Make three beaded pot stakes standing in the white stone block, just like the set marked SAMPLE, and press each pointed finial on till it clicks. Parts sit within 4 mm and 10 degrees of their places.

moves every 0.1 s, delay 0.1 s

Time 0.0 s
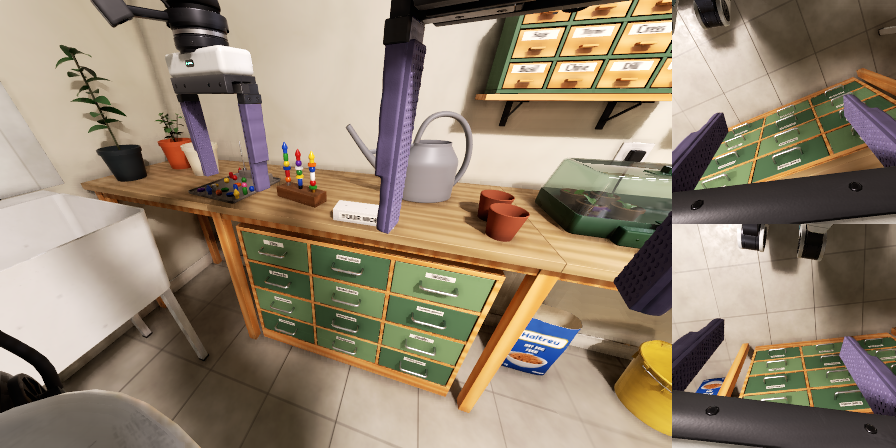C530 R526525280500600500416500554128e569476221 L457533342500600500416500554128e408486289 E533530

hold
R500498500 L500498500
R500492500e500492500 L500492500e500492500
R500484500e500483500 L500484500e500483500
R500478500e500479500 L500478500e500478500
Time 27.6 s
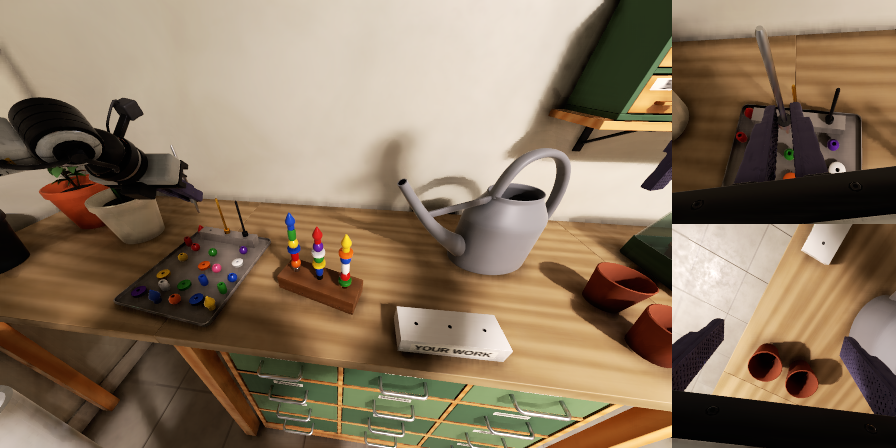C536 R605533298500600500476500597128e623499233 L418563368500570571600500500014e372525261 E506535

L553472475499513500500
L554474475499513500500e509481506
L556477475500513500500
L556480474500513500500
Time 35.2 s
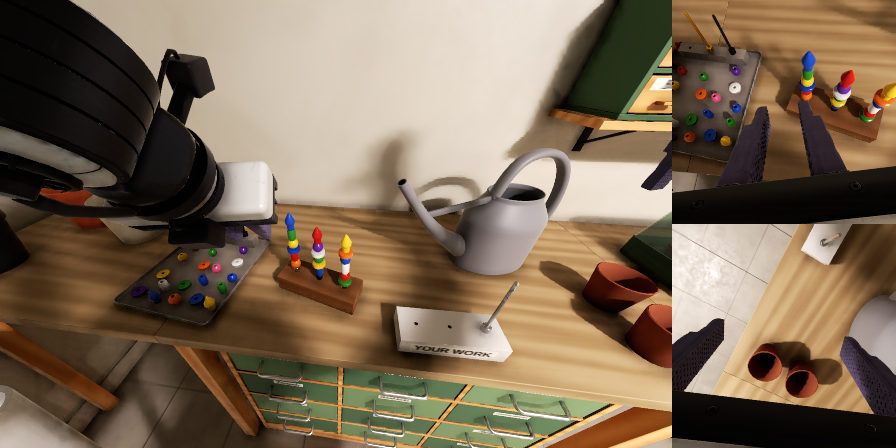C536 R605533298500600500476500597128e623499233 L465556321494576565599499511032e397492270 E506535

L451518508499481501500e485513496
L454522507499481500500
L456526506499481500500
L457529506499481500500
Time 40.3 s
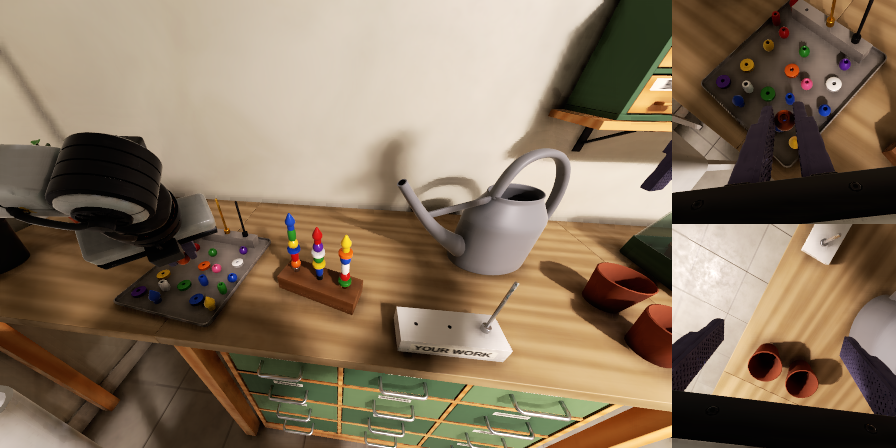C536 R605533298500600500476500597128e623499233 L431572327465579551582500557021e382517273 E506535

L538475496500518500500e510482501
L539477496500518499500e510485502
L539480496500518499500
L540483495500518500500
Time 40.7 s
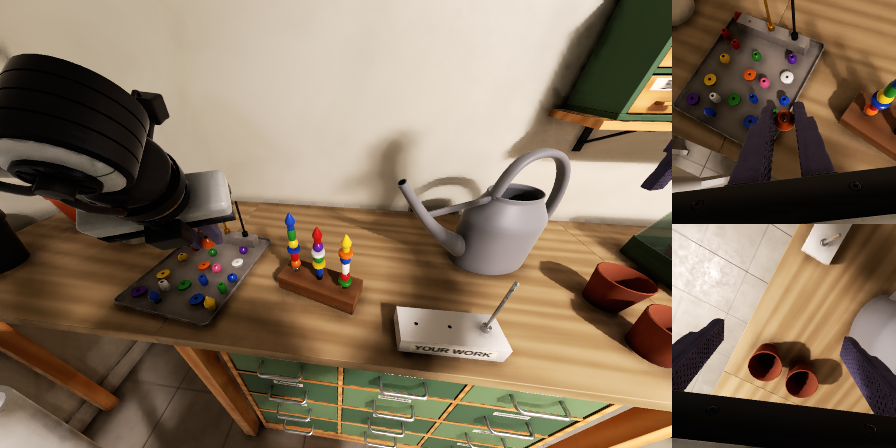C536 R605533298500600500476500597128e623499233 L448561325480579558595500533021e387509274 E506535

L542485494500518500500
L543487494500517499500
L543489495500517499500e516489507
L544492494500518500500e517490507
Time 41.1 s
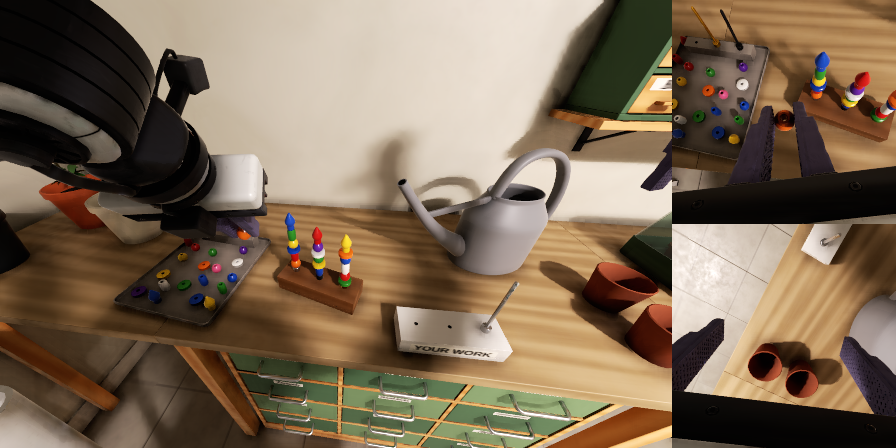C536 R605533298500600500476500597128e623499233 L466555322496579562600500506021e393504277 E506535

L546494493500518500500e518493510
L547497493500518499500e520495511
L547499493499518499500e521496512
L547500492500518499500e522498513
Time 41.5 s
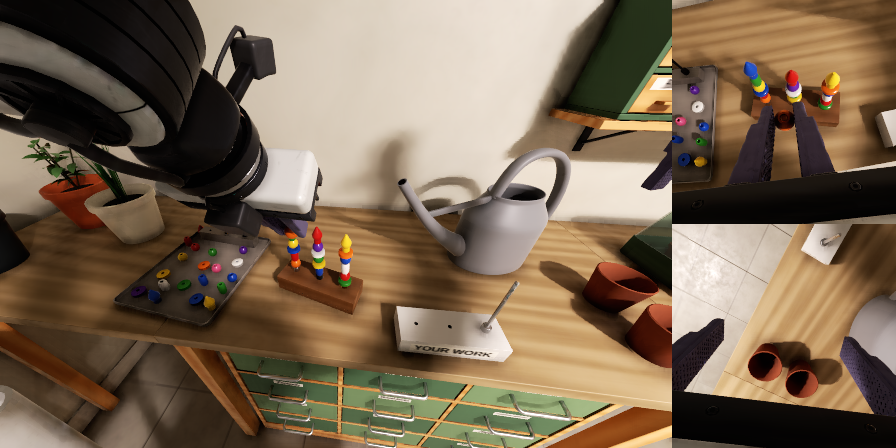C536 R605533298500600500476500597128e623499233 L487553319512579560598501479021e402499281 E506535

L548501492500518499500e523499513
L548502492500518500500
L548503492500518499500
L547504491500518499500
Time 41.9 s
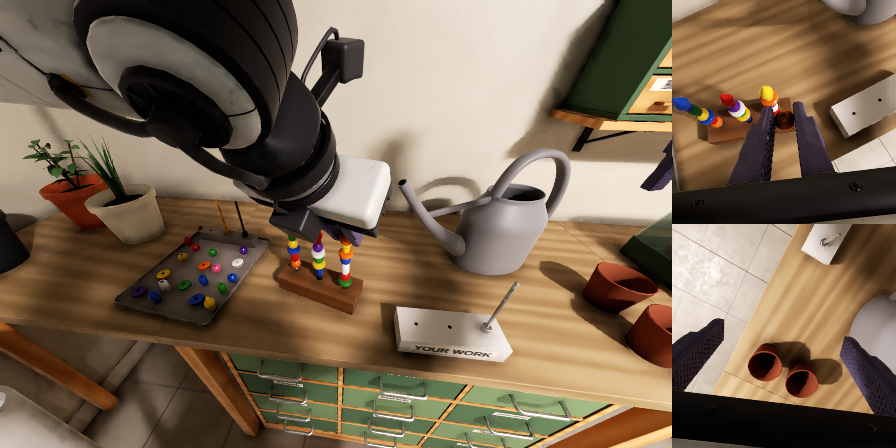C536 R605533298500600500476500597128e623499233 L508553315528579554588501453021e413499287 E506535

L546504491500518499500
L547505491500518499500
L546507491500518499500e526507510
L546508491500518499500
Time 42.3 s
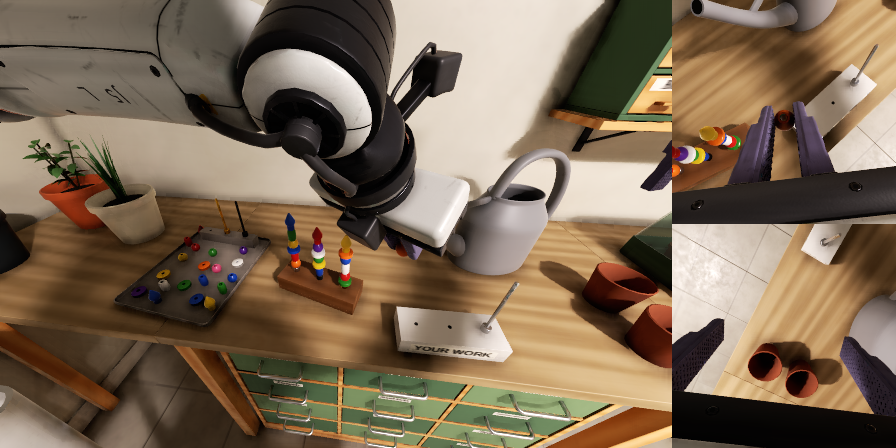C536 R605533298500600500476500597128e623499233 L529556311542579544573500431021e425502293 E506535

L546508490500518499500
L545508490500518500500
L544509491500517500500
L539509492500515499500
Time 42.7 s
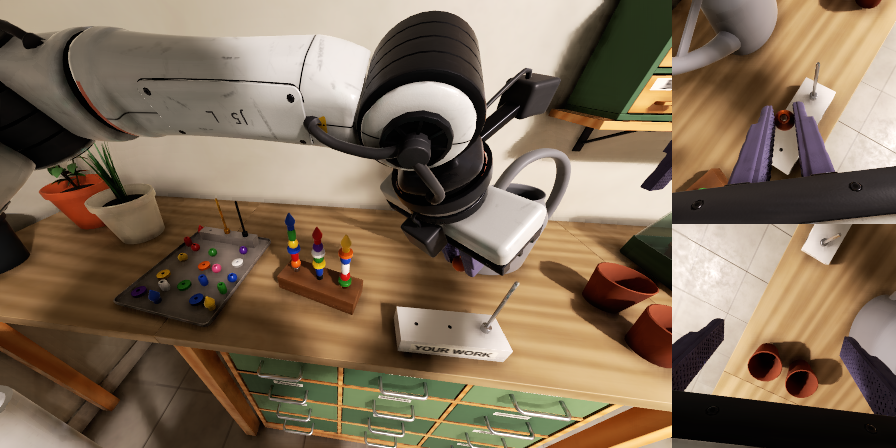C536 R605533298500600500476500597128e623499233 L549559307552580531551500414021e438506298 E506535

L533508493501513499500
L523505495501510499500
L514503496500506499500
L507502498
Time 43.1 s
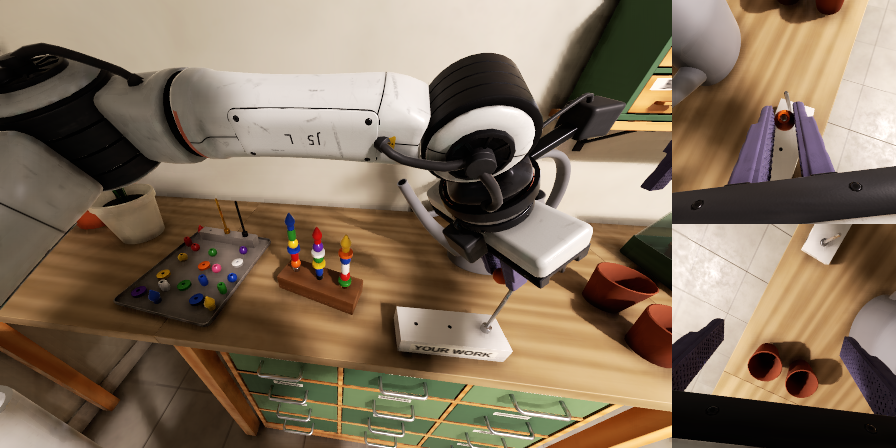C536 R605533298500600500476500597128e623499233 L562562305557579522535500406021e449512300 E506535

hold
L500500500500500500500
hold
L501500501
L508501504
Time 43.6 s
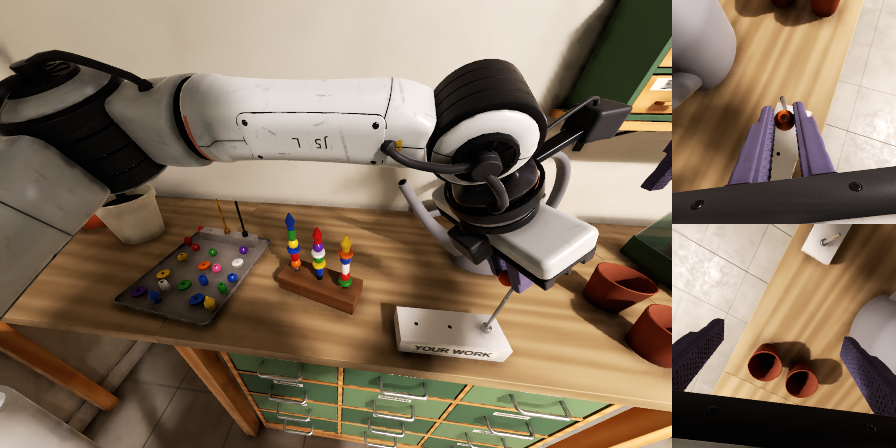C536 R605533298500600500476500597128e623499233 L563563304558579521534500406021e450513300 E506535

L516502506
L519502507
L517501507
L510502504
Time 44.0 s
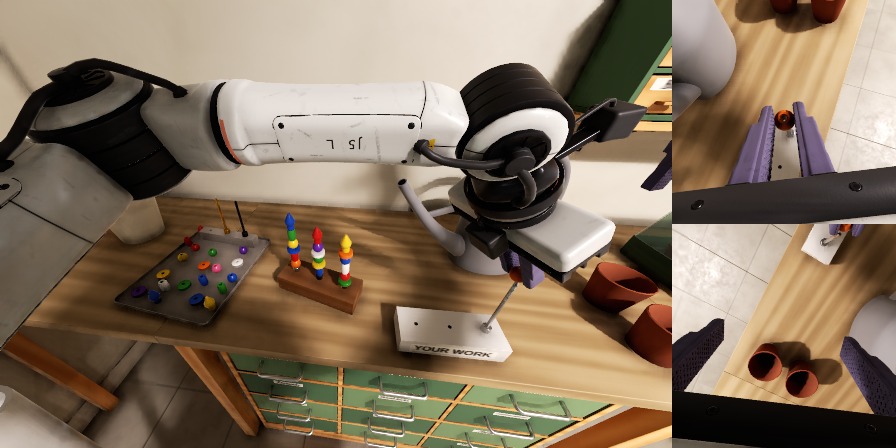C536 R605533298500600500476500597128e623499233 L570563307558579521534500406021e455514300 E506535

L503505501
L500507500
L499508500
L500513500
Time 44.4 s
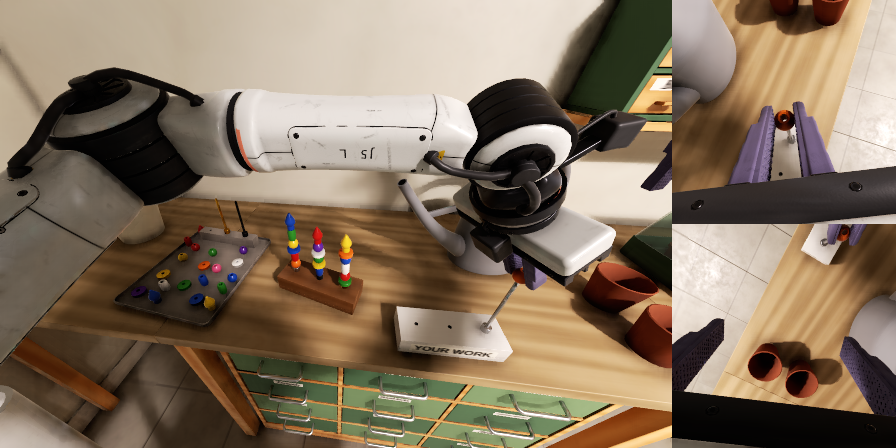C536 R605533298500600500476500597128e623499233 L572566307558579521534500406021e458515300 E506535

L500520500
L500527500e500509503
L500532500e501510503
L500534499
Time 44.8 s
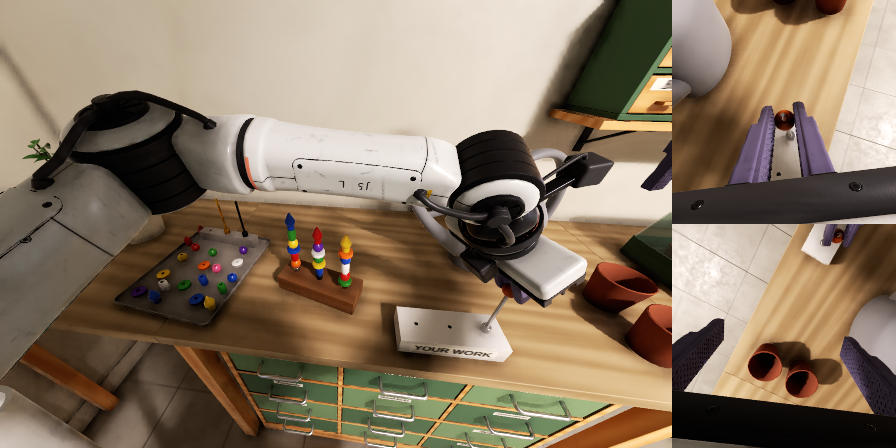C536 R605533298500600500476500597128e623499233 L572576308558579521534500406021e458518301 E506535

L500534500
L500533500
L500530499
L499522500
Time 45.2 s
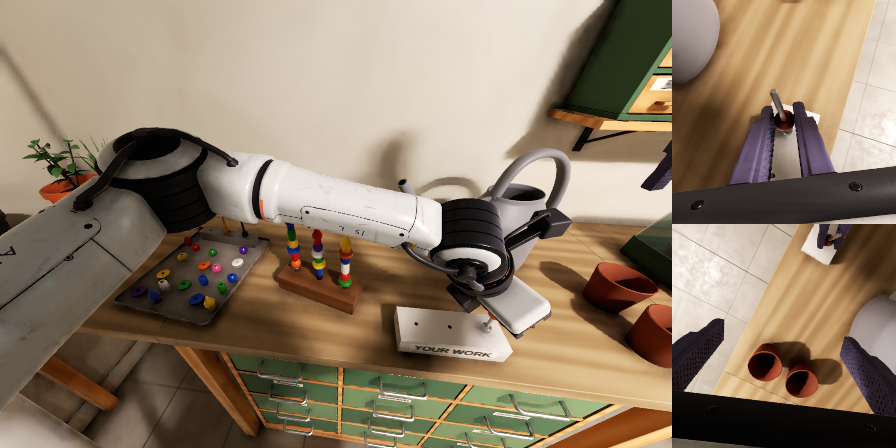C536 R605533298500600500476500597128e623499233 L572591307558579521534500406021e459525302 E506535

L499513500500500500513
L500506500
L500502500
hold
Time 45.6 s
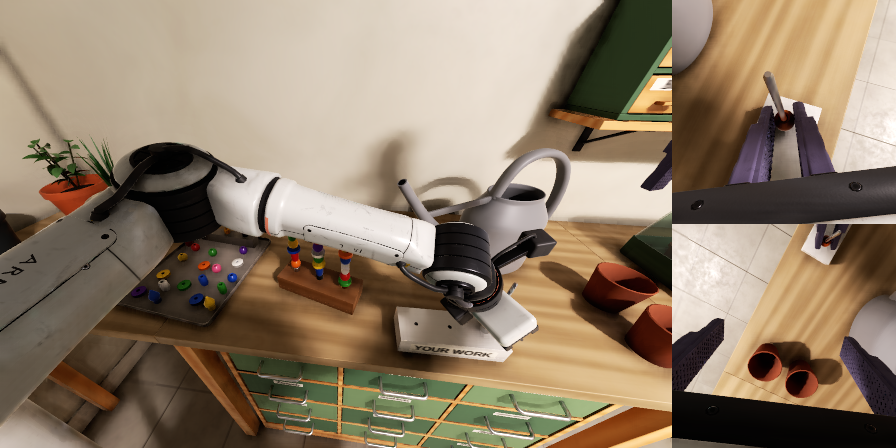C536 R605533298500600500476500597128e623499233 L572596307558579521534500406024e459529303 E506535

hold
hold
hold
hold
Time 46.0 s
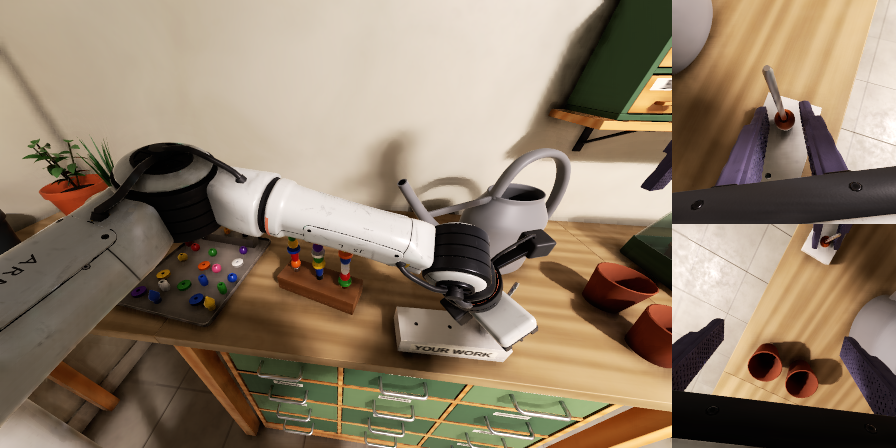C536 R605533298500600500476500597128e623499233 L571596307558579521534500406034e459529303 E506535

hold
L494494498
L486487495
L478480493
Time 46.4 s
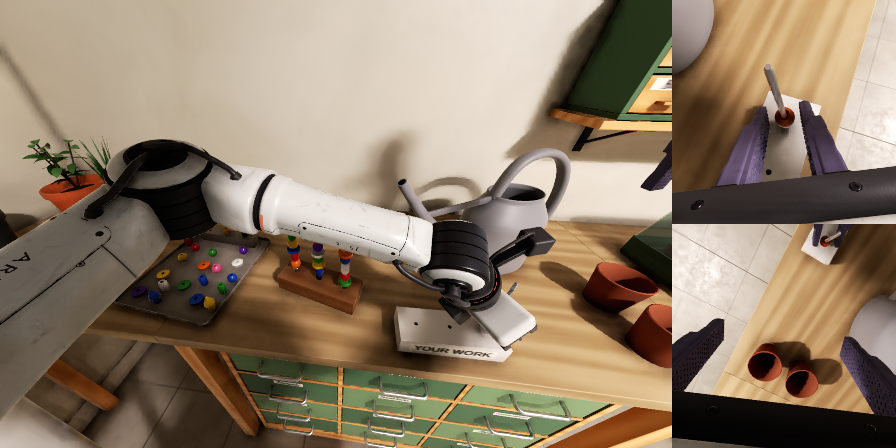C536 R605533298500600500476500597128e623499233 L569594307558579521534500406034e458528303 E506535

L472475490
L467470488500499500500e469476497
L462467488500498500500
L457465490500496500500
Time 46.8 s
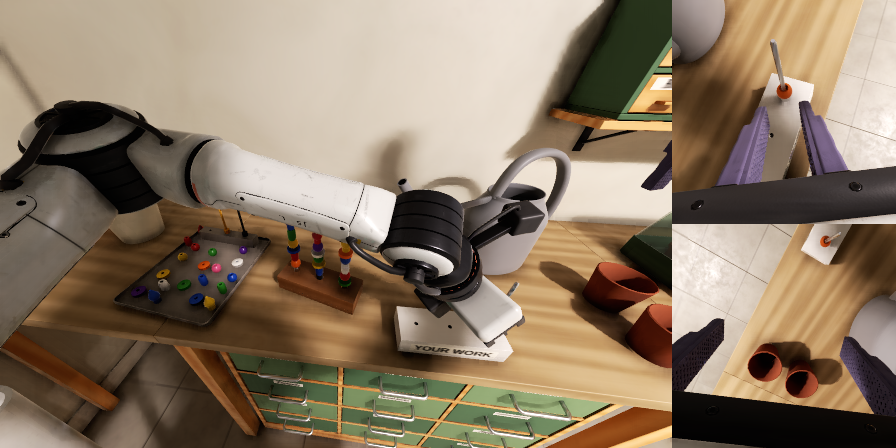C536 R606533298500600500476500597128e623499233 L556582302558578522535500406034e446520303 E506535

L452465496500493501494
L449468508500489500500
L447473520500487500500e451487485
L447476527500486500500e451492483
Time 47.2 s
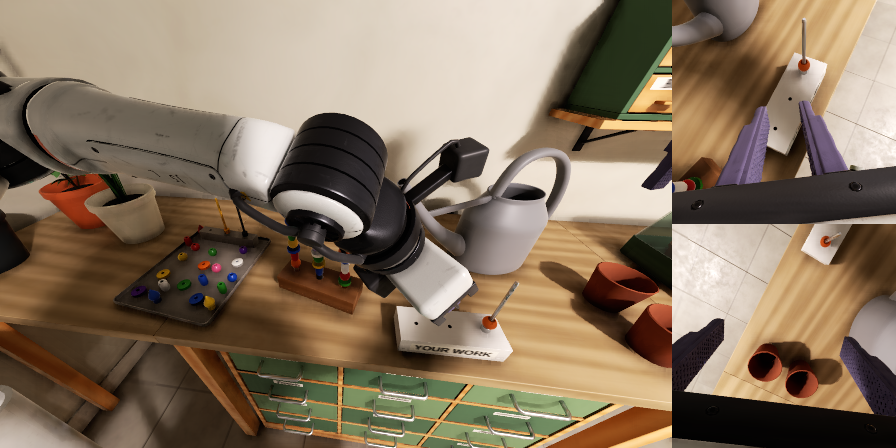C536 R605533298500600500476500597128e623499233 L535567303556577530547501412028e427511299 E506535

L447478529500485500500e454496481
L446480529500485500500e455500479
L444482530500486500500e457504478
L443486531501486500500e459508477
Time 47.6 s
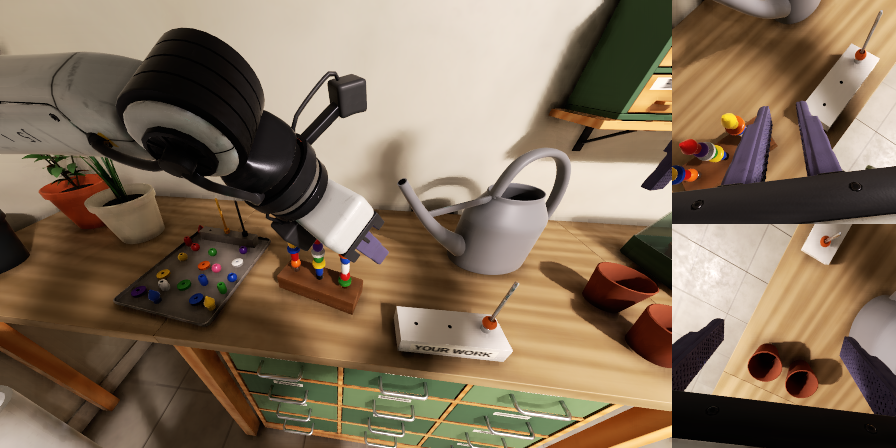C536 R605533298500600500476500597128e623499233 L511557316549577542565500424028e406509290 E506535

L443489531501486500500e463510476
L443493530501486500500e466513476
L443496531501487500500e469514476
L443498531501488500500
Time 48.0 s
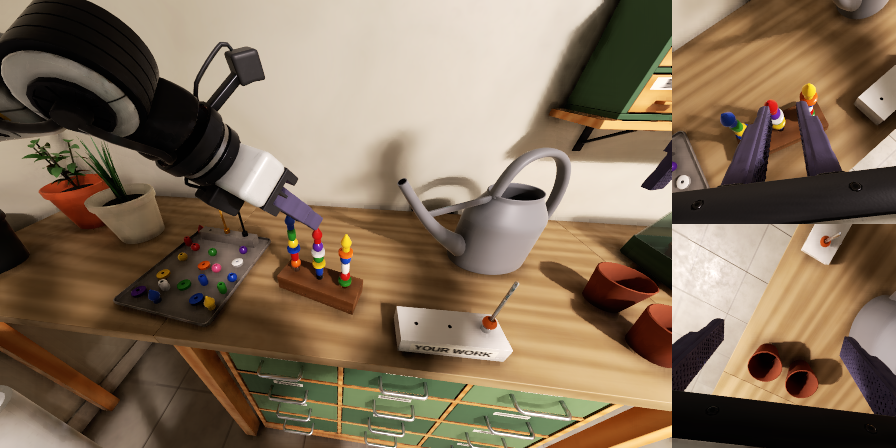C536 R605533298500600500476500597128e623499233 L486553329540575552579500439028e388514280 E506535

L443500530501488500500
L443502530501487500500
L443504530501487500500
L443508529501487500500
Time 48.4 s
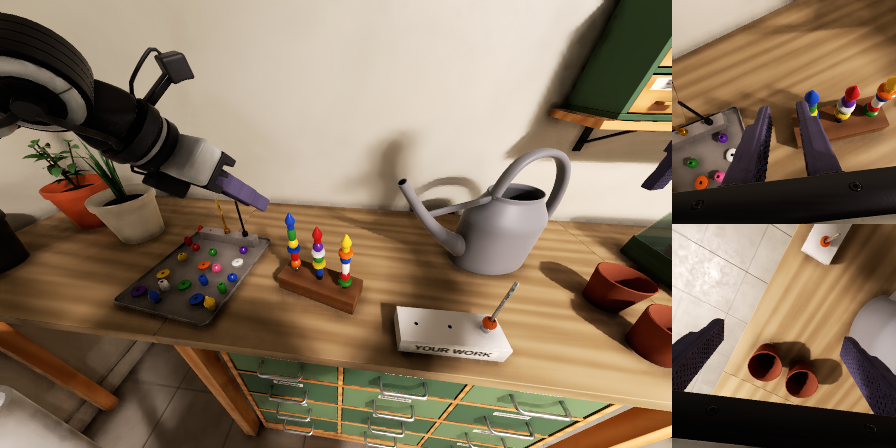C536 R605533298500600500476500597128e623499233 L461553342531574560589500454028e377522269 E506535

L443512529501487500500e487513482
L445516529501487500500e489512484
L446520528501487500500e491511486
L447525527501487500500
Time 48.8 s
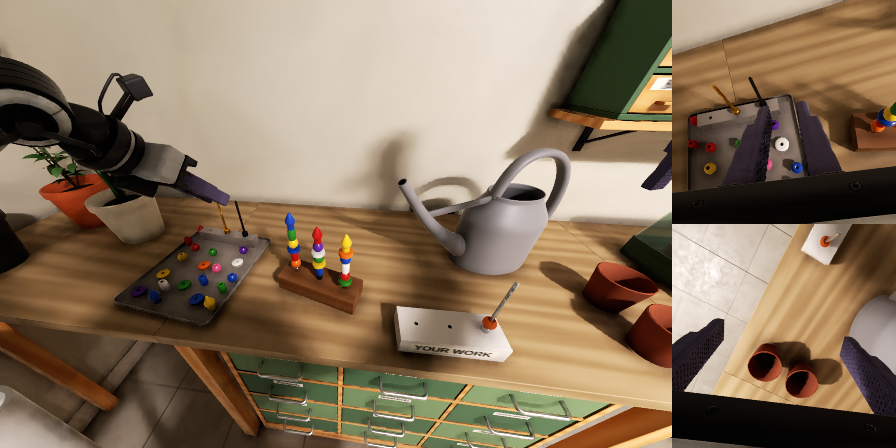C536 R605533298500600500476500597128e623499233 L436559355519573565596500472028e371529262 E506535

L449529526502487500500
L452534524502487500500
L454537523502487500500
L456539522501488500500
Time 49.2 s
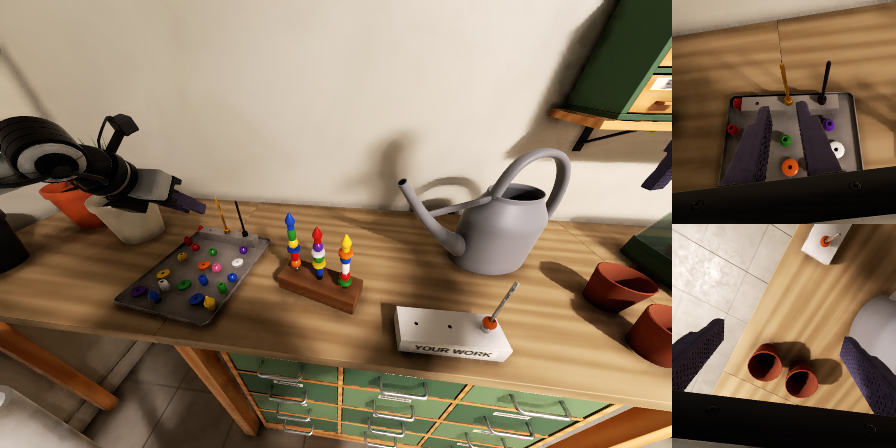C536 R605533298500600500476500597128e623499233 L414573366506572569600500491028e369534258 E506535

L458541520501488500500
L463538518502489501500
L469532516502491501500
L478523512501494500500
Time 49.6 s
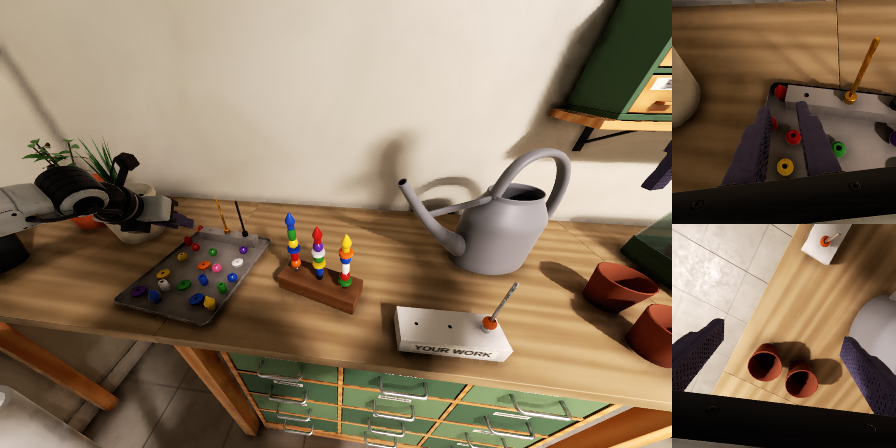C536 R605533298500600500476500597128e623499233 L396590375494571570600500508028e369538259 E506535

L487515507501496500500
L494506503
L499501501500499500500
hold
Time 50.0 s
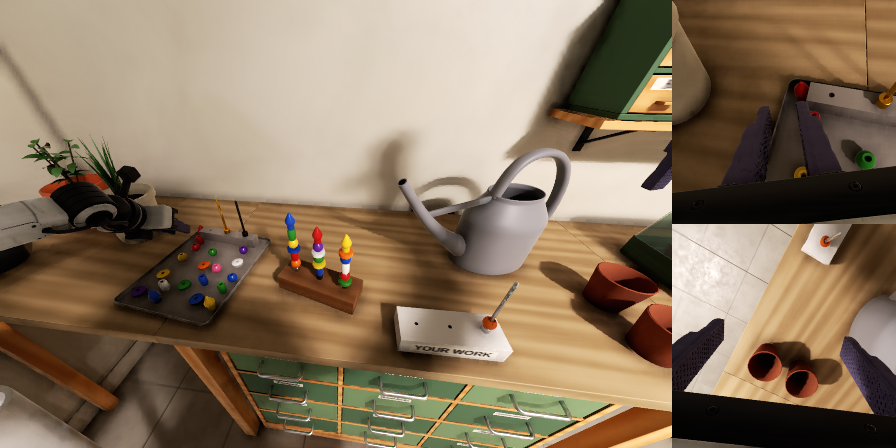C536 R605533298500600500476500597128e623499233 L390596377490571570599500513028e370540260 E506535

hold
L502500500499502500500
L504500501499504500500
L507500501498507500500
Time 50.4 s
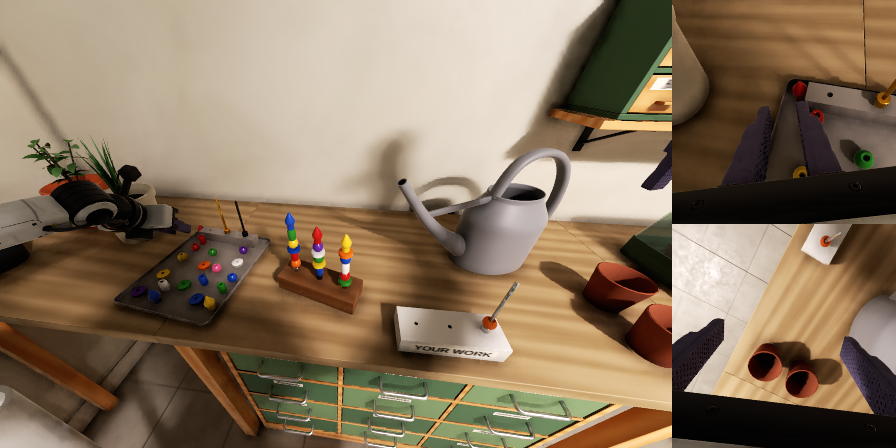C536 R605533298500600500476500597128e623499233 L391596377492571570599500511028e370539261 E506535

L510500501496509500500e502495503
L512500501495511500500e503493505
L514501501495513500500
L513501501496512500500
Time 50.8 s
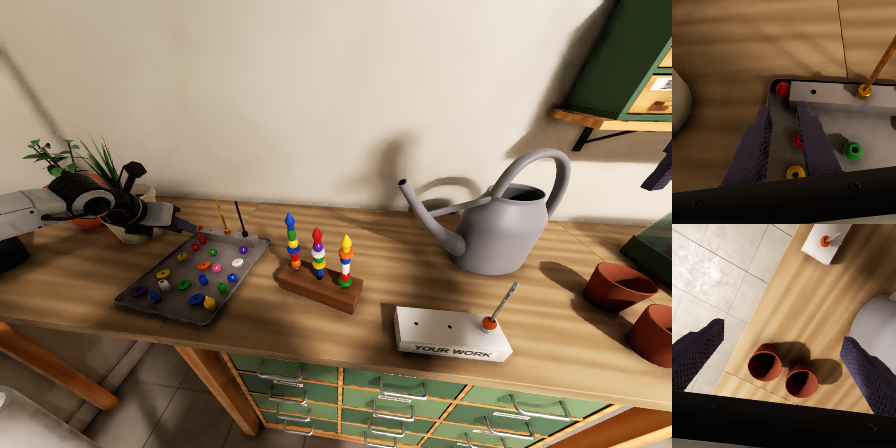C536 R605533298500600500476500597128e623499233 L396596378502575566600501497028e370538262 E506535

L510500500496510500500
L507500500497507500500
L505500501498504500500
hold
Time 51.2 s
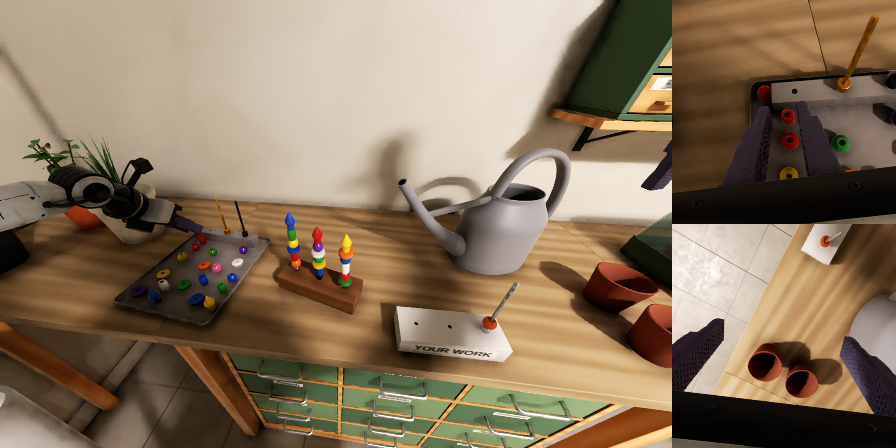C536 R605533298500600500476500597128e623499233 L400596378510579561599500483028e372537265 E506535

hold
hold
hold
L501507504
L501515507
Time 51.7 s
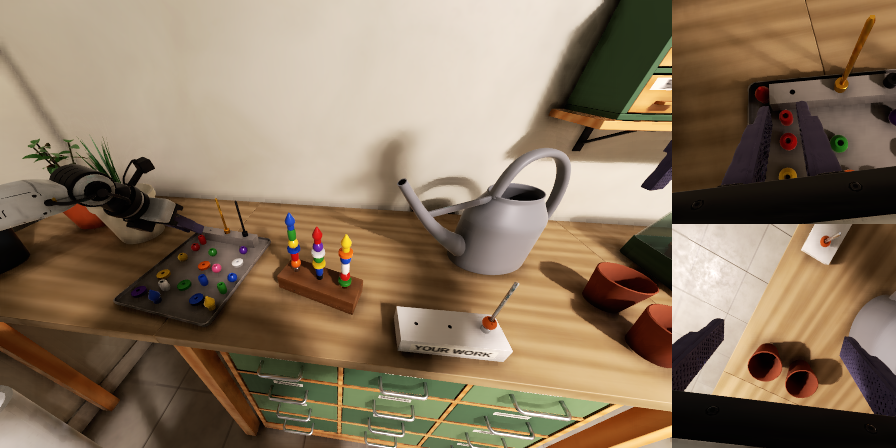C536 R605533298500600500476500597128e623499233 L400596379511579561598500483028e372537266 E506535

L501521505
L500523502
L500519500
L500512500
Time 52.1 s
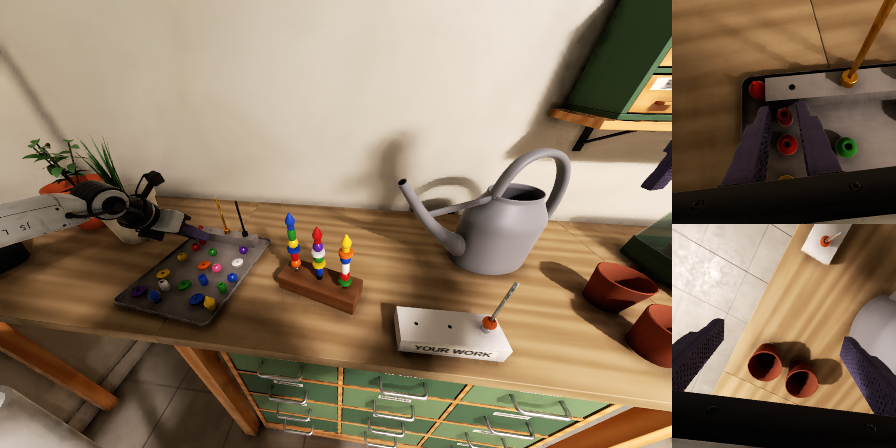C536 R605533298500600500476500597128e623499233 L400606380511579560598500483028e374539268 E506535

L500505500
hold
hold
L500500500500500500472
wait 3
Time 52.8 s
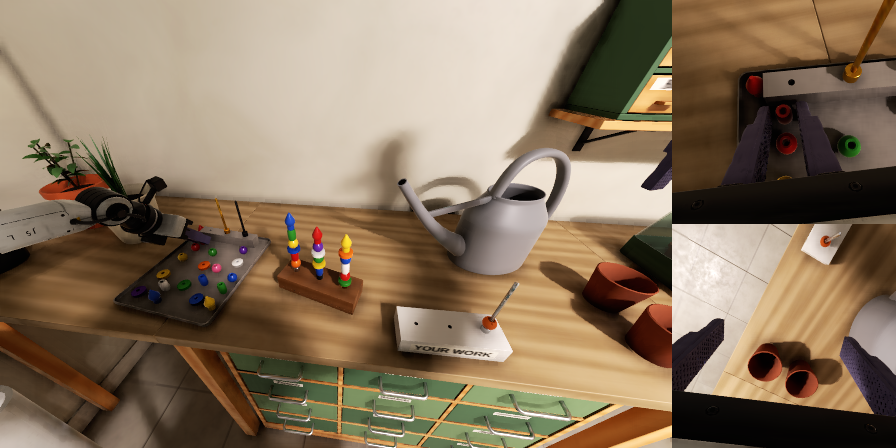C536 R605533298500600500476500597128e623499233 L400608380511579561598500483028e374540268 E506535

hold
hold
L500495500
L500486500
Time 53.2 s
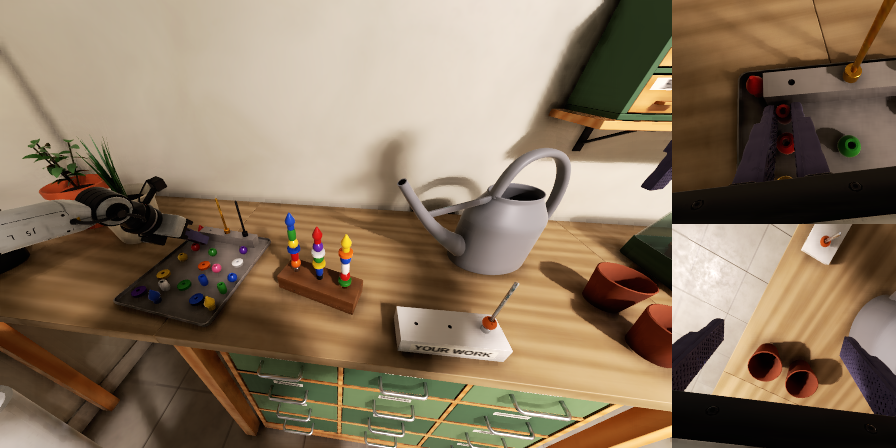C536 R605533298500600500476500597128e623499233 L400608380511579561598500483016e374540268 E506535

L500476499
L500467497
L499467495
L499474495
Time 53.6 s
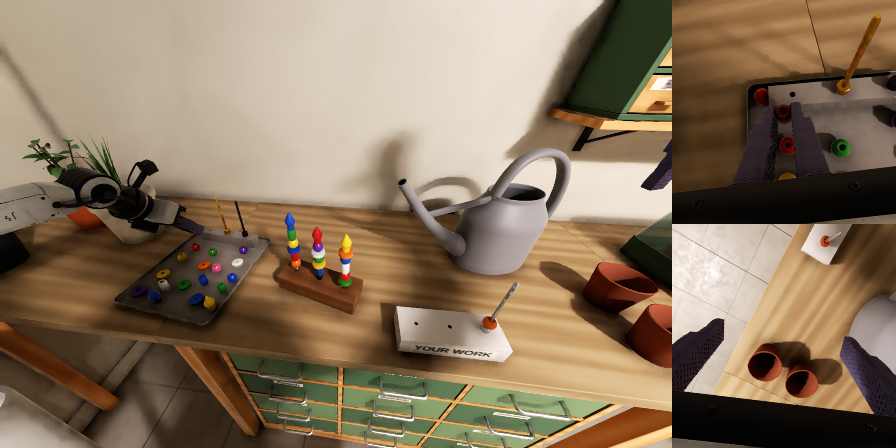C536 R605533298500600500476500597128e623499233 L400596379511579561598500483016e373538267 E506535

L500485497
L500494499
hold
hold
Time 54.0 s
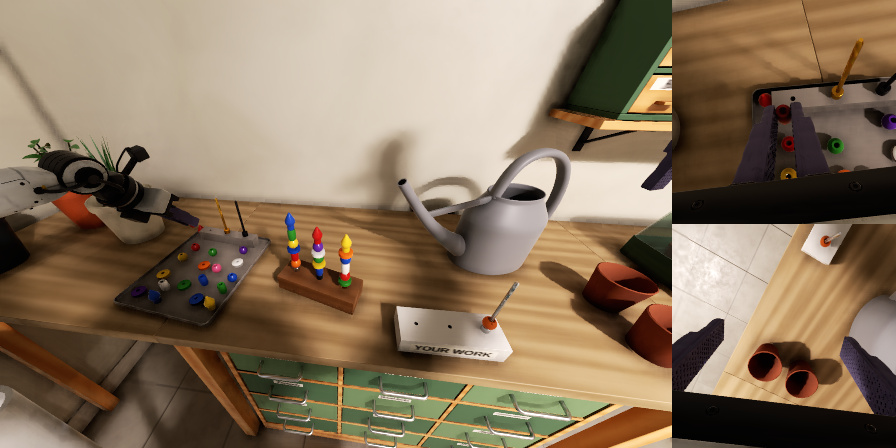C536 R605533298500600500476500597128e623499233 L400590378511579561598500482016e372536265 E506535

L506495498500502500500
L514489494500503500500
L524482490500505500500
L533475487500507500500e500491498
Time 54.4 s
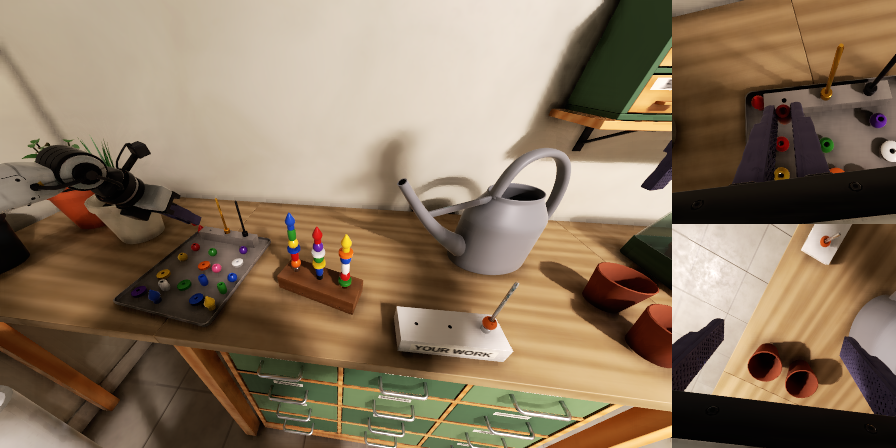C536 R605533298500600500476500597128e623499233 L405587376513579560598500479016e372536265 E506535

L540469484500508500500e502487501
L545467481499509500500
L547466480499510500500
L548467480500510500500
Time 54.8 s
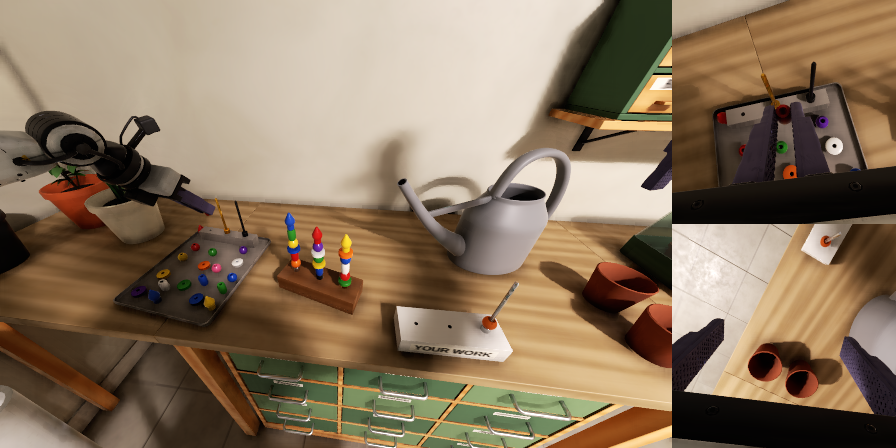C536 R605533298500600500476500597128e623499233 L423573369520579558594501467016e372532265 E506535

L549469480500510499500
L551472479499510499500
L552476478499510500500
L553480477500510500500e513483513
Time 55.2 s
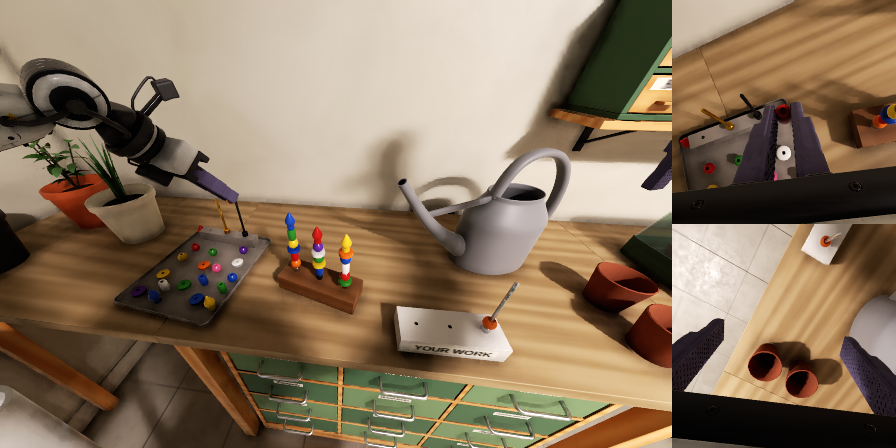C536 R605533298500600500476500597128e623499233 L445560360529579554588500453016e376527269 E506535

L554483476500510500500e514483513
L555487475500510499500e517485515
L555491475500510499500e519486516
L555494474500510500500e521486517
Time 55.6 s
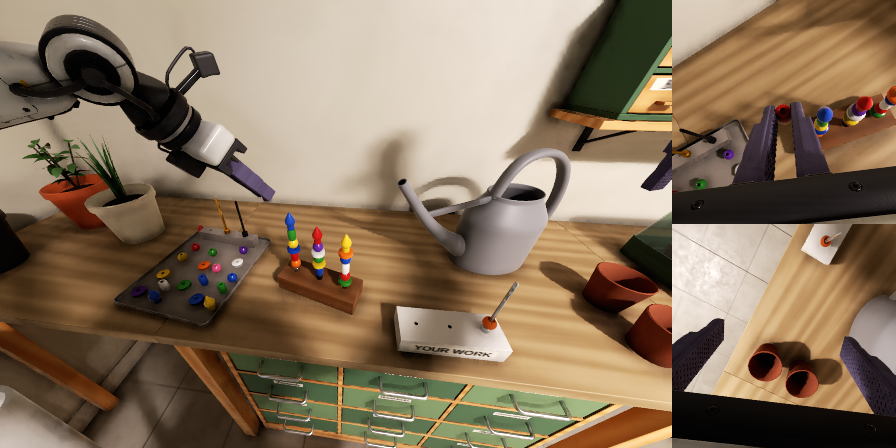C536 R606533298500600500476500597128e623499233 L469553349536579550580500441016e382519275 E506535

L555496474500510500500e524486518
L556499474500510499500e526487518
L556500473500510499500
L555501472500510500500
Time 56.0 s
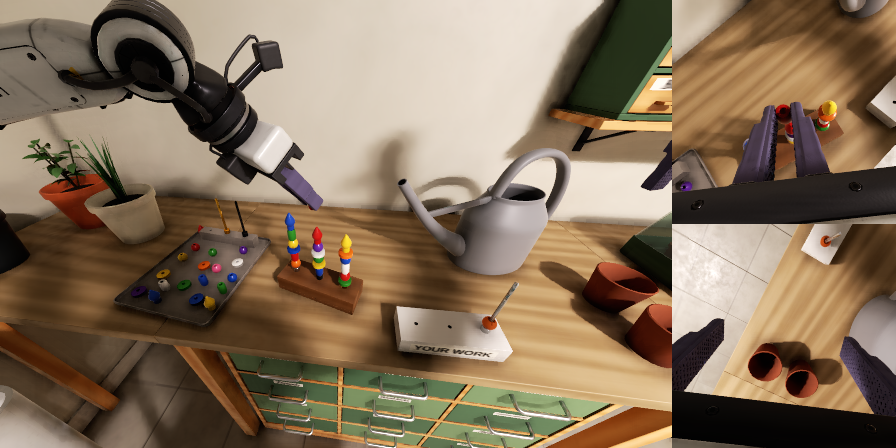C536 R605533298500600500476500597128e623499233 L493552337543579544571501429016e393513283 E506535

L554501471500510500500
L553502469500510499500
L551504466499511499500e534489511
L549505464499511499500
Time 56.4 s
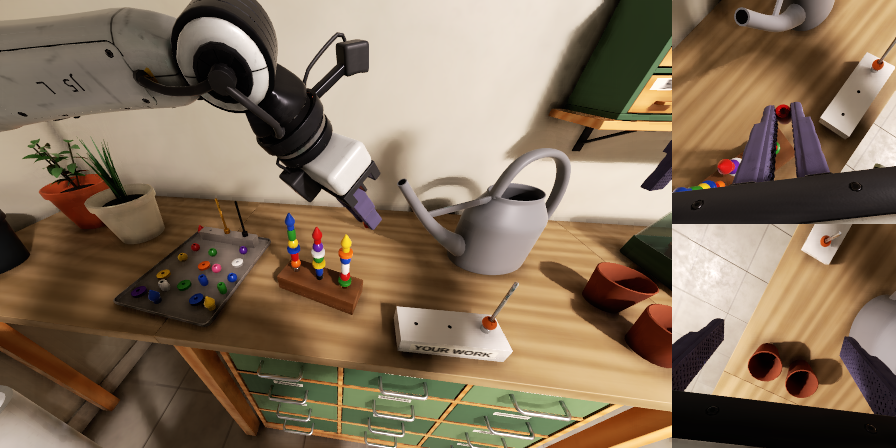C536 R605533298500600500476500597128e623499233 L517553324549579537559500419016e408508291 E506535

L547505462500511499500
L547507461500512499500
L549509466500512500500
L551510474500510500500
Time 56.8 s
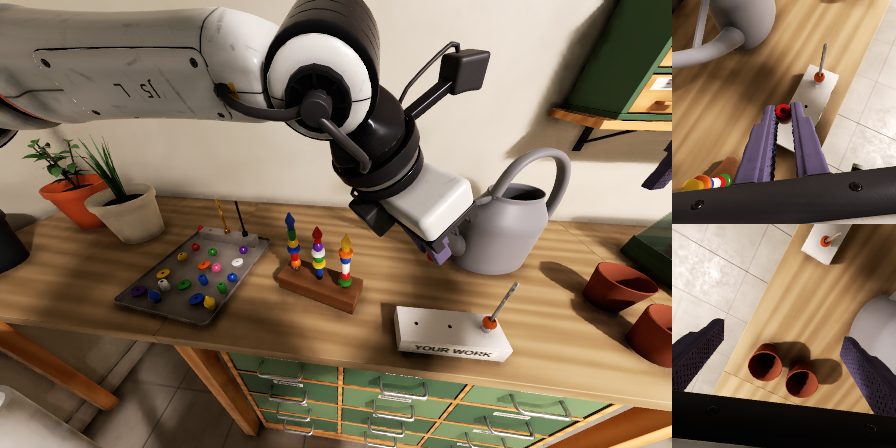C536 R605533298500600500476500597128e623499233 L539556307555579527544500410016e424504295 E506535

L548512487500508499500
L542512498500505499500
L529509504500503499500
L518506505e515503501
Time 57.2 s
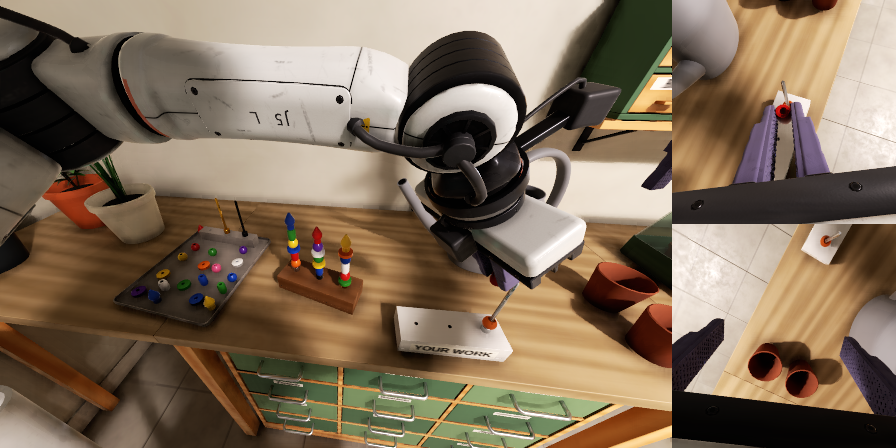C536 R605533298500600500476500597128e623499233 L559561302557579521535500406016e444506298 E506535

L508502504e506500500
Le500500500
hold
L499500501
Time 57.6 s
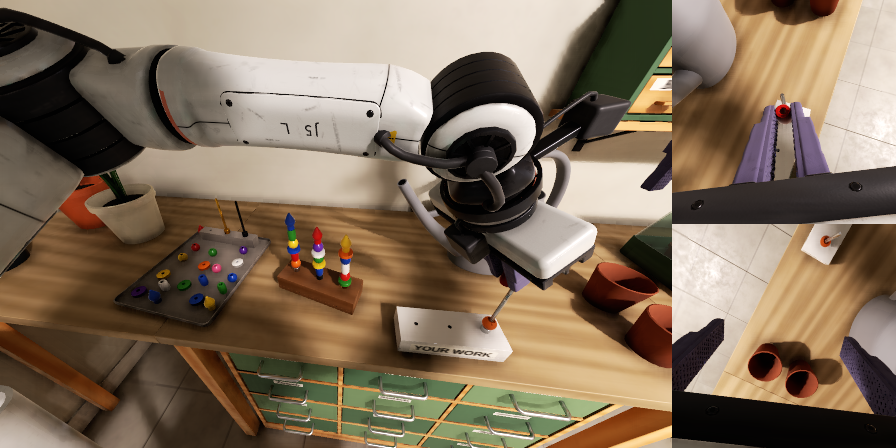C536 R605533298500600500476500597128e623499233 L562562303558579521534500406016e448508298 E506535

hold
hold
L508501503
L517502506
L519502507
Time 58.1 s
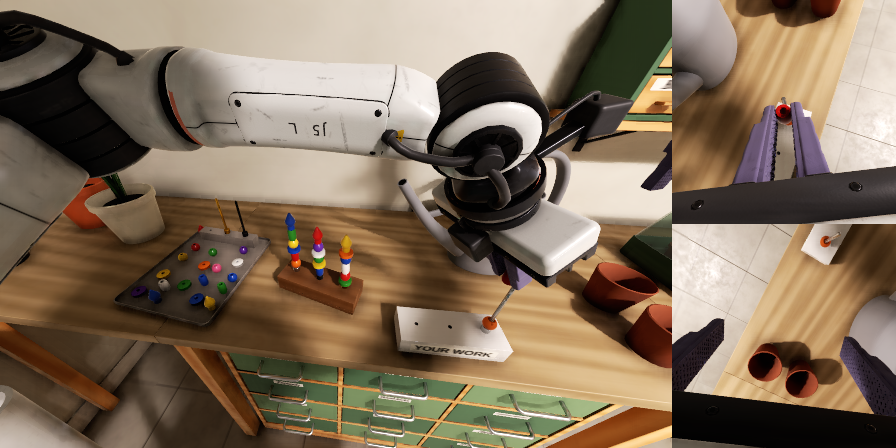C536 R605533298500600500476500597128e623499233 L564562305558579521534500406016e450508298 E506535

L516502507
L509503504
L503505501
L500506500
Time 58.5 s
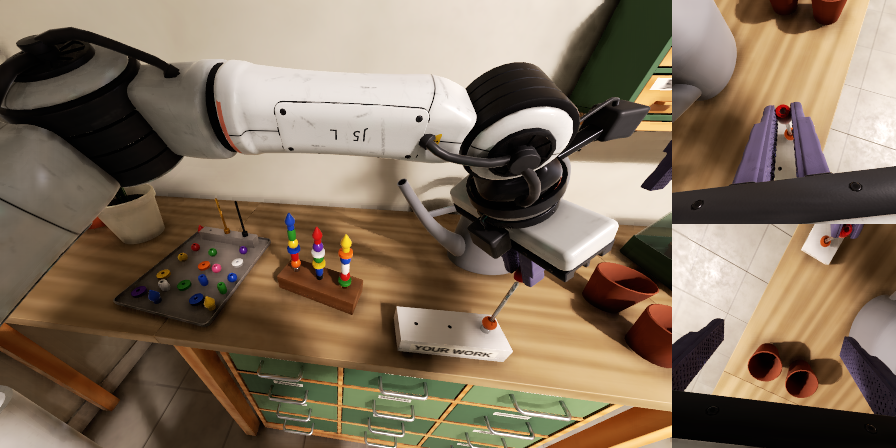C536 R605533298500600500476500597128e623499233 L570563307558579521534500406016e456510298 E506535

L500508500
L500511500500501500500
L500516500
L500522500
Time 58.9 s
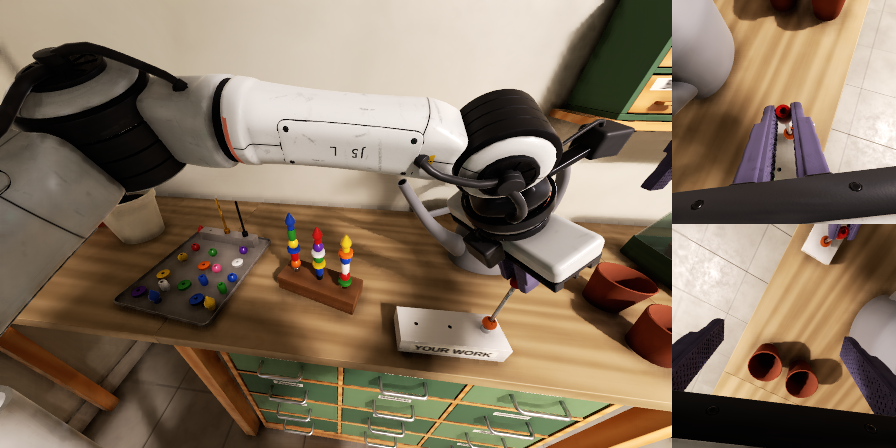C536 R605533298500600500476500597128e623499233 L570568307558579521534500406016e456511298 E506535

L500527500
L500530500
L501529500
L500527500e504508502
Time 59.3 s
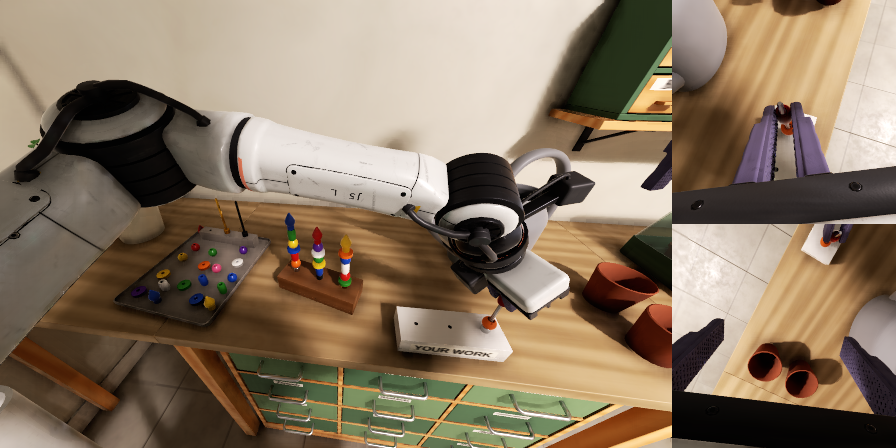C536 R605533298500600500476500597128e623499233 L570580307558579521533500406016e457516300 E506535

L500524500
L500517500
L500510499500500500514
L500505500
